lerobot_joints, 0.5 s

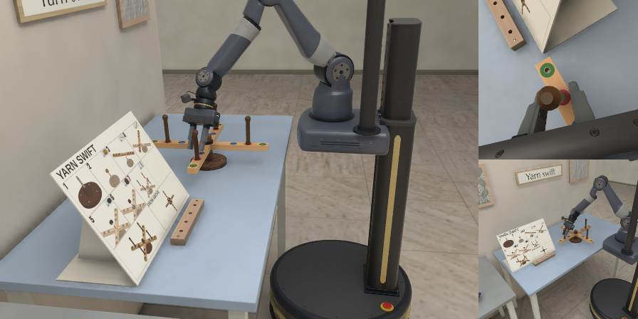R joints -28 46 91 50 31 89, 479 321 125, 10 50 -86, 98 -21 0, 31. Torso joints 578. Base. Camera 19 1650 670, 21 -89 -39, -98 -22 -4
{"j1.pos": -27.7, "j2.pos": 46.3, "j3.pos": 91.5, "j4.pos": 49.9, "j5.pos": 31.3, "j6.pos": 88.7, "grip.pos": 28, "t1.pos": 578.0, "forward.pos": 0.0, "left.pos": 0.0, "turn_left.pos": 0.0}

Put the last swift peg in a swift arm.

{"j1.pos": -26.6, "j2.pos": 43.4, "j3.pos": 92.8, "j4.pos": 48.1, "j5.pos": 32.9, "j6.pos": 89.9, "grip.pos": 31, "t1.pos": 578.1, "forward.pos": 0.0, "left.pos": 0.2, "turn_left.pos": 0.0}
